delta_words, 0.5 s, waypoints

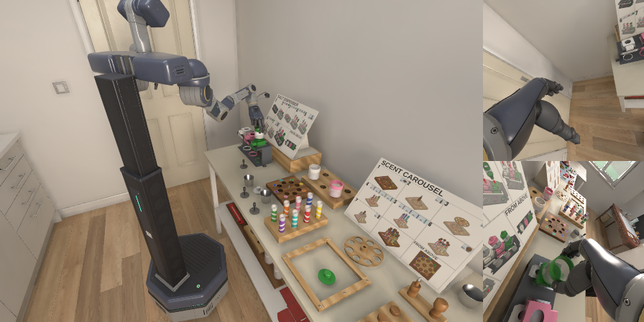R 85 577 1338, 4 100 1, 26 0 -97, 51, tips 16 13 124, 24 79 125, 6 80 126, -10 43 56, -22 42 51. L -494 338 1511, 0 100 0, -60 0 -80, 96, tips 15 12 123, 21 -106 124, 4 -106 125, -13 -107 122, -28 -104 102. Base. Camera 803, -2 51 86, 100 4 0

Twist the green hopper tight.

R away 1 tipnear 1 ccw 26 tipright 1 open 11t499495500i500505500m500506500r500500503l500498504 L right 0 B500500500
